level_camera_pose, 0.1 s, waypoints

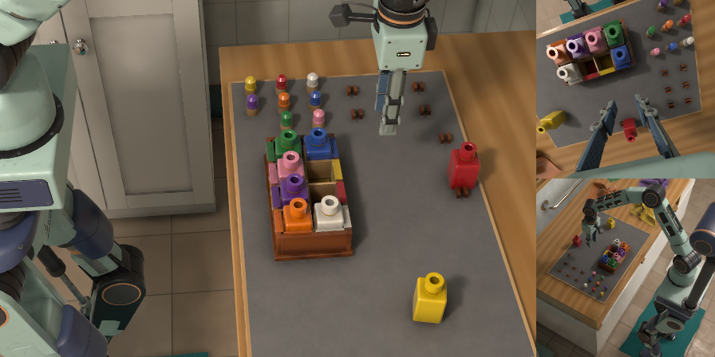R 176 881 898, 0 100 0, -5 0 100, 40. Base. Camera 1037, 0 76 65, 100 0 0
R544720474500600500495500600040 B500500500

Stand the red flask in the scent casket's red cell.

R569723472500600500492500600040 B500501500
